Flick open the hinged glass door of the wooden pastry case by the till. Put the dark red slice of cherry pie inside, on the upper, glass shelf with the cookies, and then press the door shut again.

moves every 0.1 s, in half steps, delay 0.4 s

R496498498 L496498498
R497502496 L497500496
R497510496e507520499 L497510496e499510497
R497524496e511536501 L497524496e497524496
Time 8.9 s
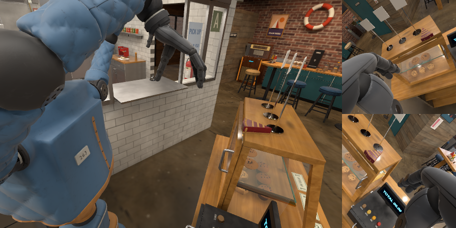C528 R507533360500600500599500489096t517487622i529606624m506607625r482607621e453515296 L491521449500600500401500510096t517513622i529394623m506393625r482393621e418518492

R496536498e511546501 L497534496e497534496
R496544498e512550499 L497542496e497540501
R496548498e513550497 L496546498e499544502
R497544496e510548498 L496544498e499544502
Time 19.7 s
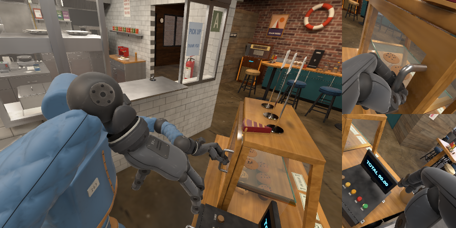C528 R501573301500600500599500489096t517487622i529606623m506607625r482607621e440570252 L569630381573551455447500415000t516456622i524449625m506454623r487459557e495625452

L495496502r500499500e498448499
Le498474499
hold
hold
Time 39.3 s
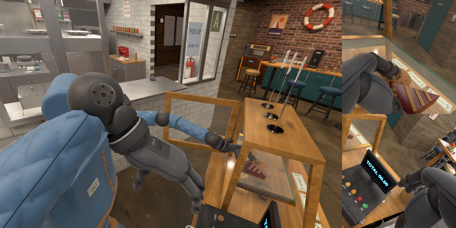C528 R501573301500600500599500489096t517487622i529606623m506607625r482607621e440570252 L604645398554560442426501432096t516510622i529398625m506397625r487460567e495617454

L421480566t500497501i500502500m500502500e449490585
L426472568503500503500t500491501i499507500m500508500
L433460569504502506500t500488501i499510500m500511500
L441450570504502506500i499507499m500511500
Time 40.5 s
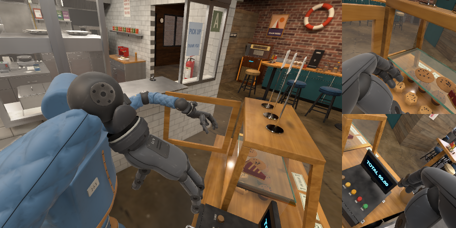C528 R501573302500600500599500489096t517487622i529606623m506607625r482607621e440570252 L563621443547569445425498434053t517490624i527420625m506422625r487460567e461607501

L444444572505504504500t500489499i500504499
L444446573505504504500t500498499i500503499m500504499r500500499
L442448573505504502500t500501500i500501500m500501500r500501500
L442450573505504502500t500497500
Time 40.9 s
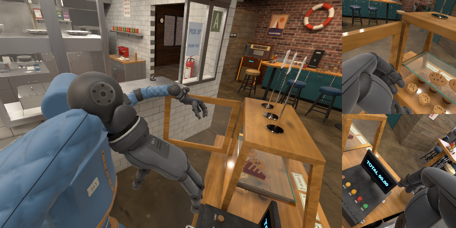C528 R501573302500600500599500489096t517487622i529606623m506607625r482607621e440570252 L552610460543573446423498436030t517480624i525433625m506433625r487459567e450606507

L442450573504504502500t500496500r500500499
L440450572504504502500t500499500r500499500
L440452572504504502500t500499500
L448458573504504500500t500496500i500502500m500502500r500500499
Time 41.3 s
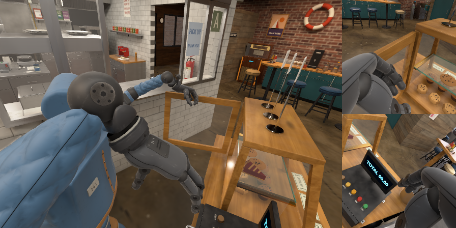C528 R501573302500600500599500489096t517487622i529606623m506607625r482607621e440570252 L539599476540576448422499438024t517476623i525435624m506436624r487460567e440607511

L460466576504504500500t500498500i500500501m500500501r500501500
L479478583504504502500t500498500i500501500m500501500
L495488585504502502500t500501500i500499500m500499500r500500501
L509498585505502502500
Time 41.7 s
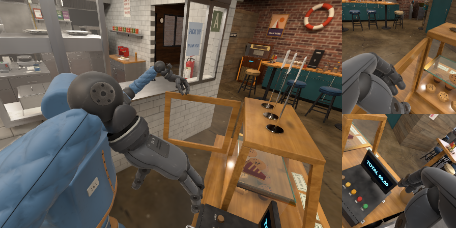C528 R501573302500600500599500489096t517487622i529606623m506607625r482607621e440570252 L527589493538577449420500441020t517472623i525435624m506436624r487459566e433607513

L515508581
L513524560504500502500
L507540538504500502500
L501558513502500501500
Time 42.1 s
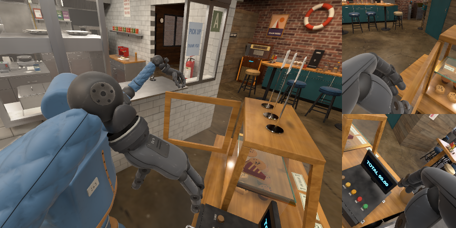C528 R501573302500600500599500489096t517487622i529606623m506607625r482607621e440570252 L525587512535579450418500443019t517471623i525435625m506436624r487460567e435606512

L497566497
L495552491
L495530491
L496512494
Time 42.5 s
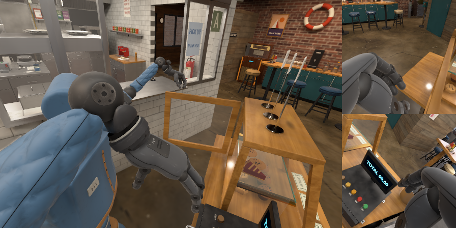C528 R501573302500600500599500489096t517487622i529606623m506607625r482607621e440570252 L528596522534580451418500443020t517472623i525435625m506435624r487460567e434608512

L497502497
hold
hold
hold
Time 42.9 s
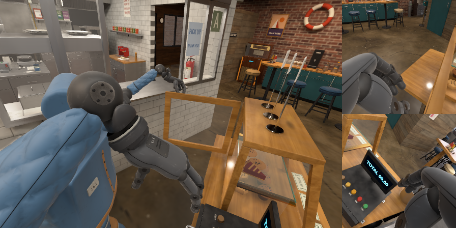C528 R501573302500600500599500489096t517487622i529606623m506607625r482607621e440570252 L527605521534580451418500443020t517472623i525435625m506435624r487460567e428611514

hold
L497494497
L499494493
hold
L497496497
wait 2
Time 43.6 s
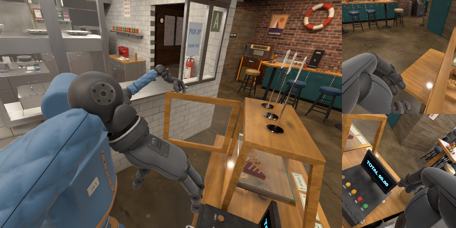C528 R501573302500600500599500489096t517487622i529606623m506607625r482607621e440570252 L527605521534580451418500443020t517472623i525435625m506435624r487460567e428611514

L493496490
L494498480
L491498466
L486498452
L482496437500502500500
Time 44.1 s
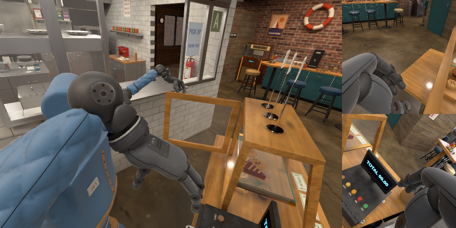C528 R501573302500600500599500489096t517487622i529606623m506607625r482607621e440570252 L527605520534580451418500443020t517472623i525435625m506435624r487460567e428611514

L482496422500504500500
L482496407500504500500
L485498395
L491498391498504499500
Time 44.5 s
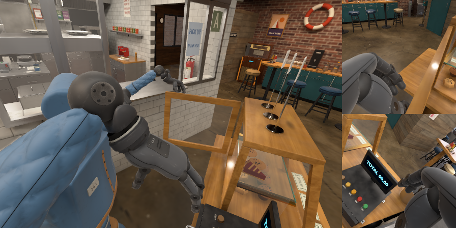C528 R501573302500600500599500489096t517487622i529606623m506607625r482607621e440570252 L526605512534580451418500443019t517471623i525435625m506435624r487460567e424612514

L497496394
L504496392
L510496393500498500500
L515498393500496500500
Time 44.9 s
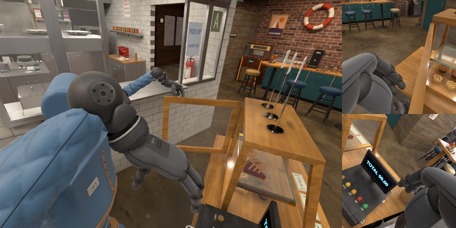C528 R501573302500600500599500489096t517487622i529606623m506607625r482607621e440570252 L523605491533580451417500445019t517471623i525435625m506435624r487460567e423612514

L521498393500496500500
L528498397500494500500e582474473
L534496399498492499500t500500501
L539494401498490499500
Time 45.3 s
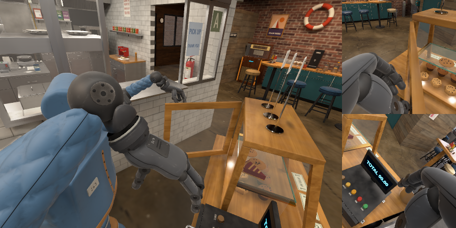C528 R501573302500600500599500489096t517487622i529606623m506607625r482607621e440570252 L524605468533580450417501445020t517471623i525435625m506435624r487460567e433609513

L545498402498488499500
L551498404498484499500
L555498411499482497500
L559498415499482497500e584474419
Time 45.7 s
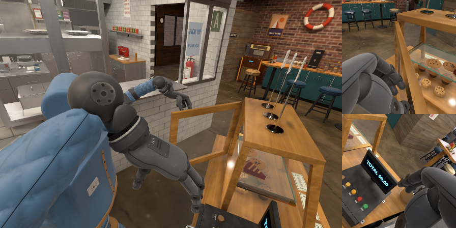C528 R501573302500600500599500489096t517487622i529606623m506607625r482607621e440570252 L532605445536580452420500440020t517472624i525435625m506435624r487460567e453604505

L564498419499482497500e575474415
L568496425499480497500e569478408
L570496430497478497500e562484405
L566498440499478497500e552490407
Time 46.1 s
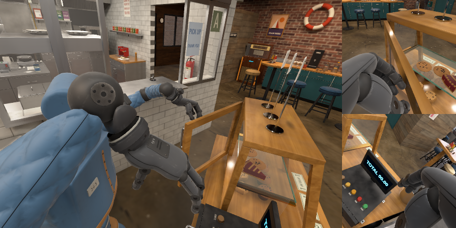C528 R501573301500600500599500489096t517487622i529606623m506607625r482607621e440570252 L544605425542579456428500431020t517471624i525435625m506435624r487460567e473598489

L559498452499480497500e540490415
L550498461499484497500
L543496471499488497500
L536496479499490497500
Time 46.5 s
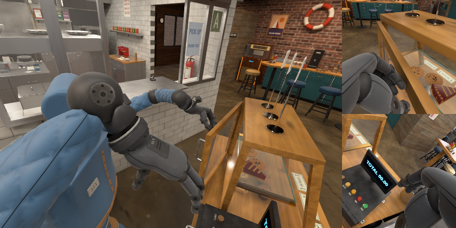C528 R501573301500600500599500489096t517487622i529606623m506607625r482607621e440570252 L560605409549578462439500421020t517471624i525435625m506435624r487460567e487594469

L529498484499492497500
L523498488500494500500
L517498490500494500500
L511496494
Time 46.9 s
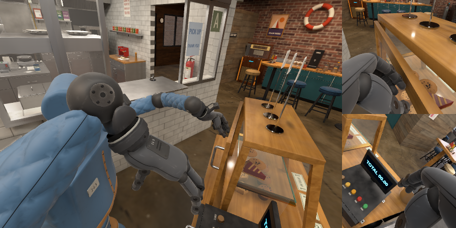C528 R501573301500600500599500489096t517487622i529606623m506607625r482607621e440570252 L571605401554578467448500414020t517471624i525435625m506435624r487460567e491593457

L506498496
L506498496
hold
Li500497501
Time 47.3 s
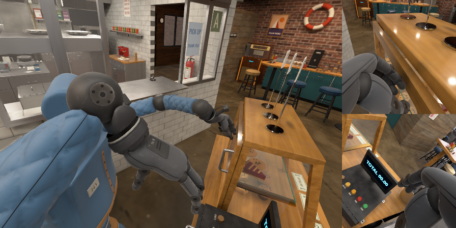C528 R501573301500600500599500489096t517487622i529606623m506607625r482607621e440570252 L577605398556578470453500412020t517471624i525435625m506435624r487460567e493592449

hold
L501496494t500502499i501494501m500498500
L495496498t500507499i501487501m500492500
L482494505t500513500i502479500m500487500
